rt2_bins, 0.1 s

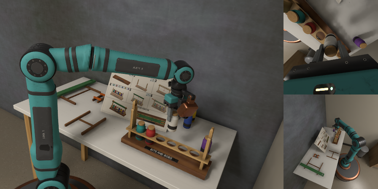R 435 -404 187, 0 -1 -100, 88 -47 1, 43. Camera -428 -718 735, 78 45 -44, 54 -84 10

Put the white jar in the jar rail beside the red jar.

0 122 132 122 128 128 128 179
